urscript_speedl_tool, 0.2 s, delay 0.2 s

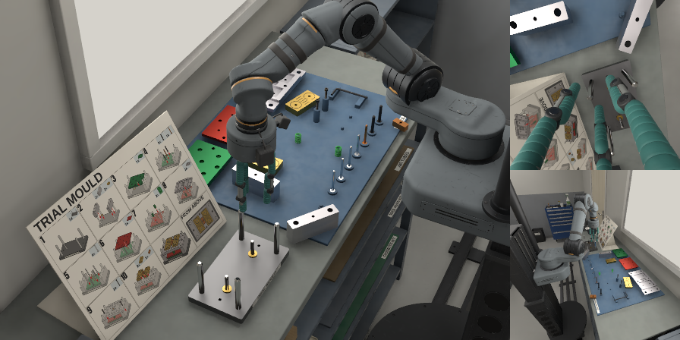R -14 1190 1229, -1 100 -1, 100 1 -7, 50. Base. Camera 1331, 0 67 74, 100 1 0

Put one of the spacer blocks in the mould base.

speedl(in_tool([0.235, -0.022, 0.039, 0.00, 0.00, 0.00]), a=5)
rq_move(133)
set_base([0.000, 0.000, 0.00])
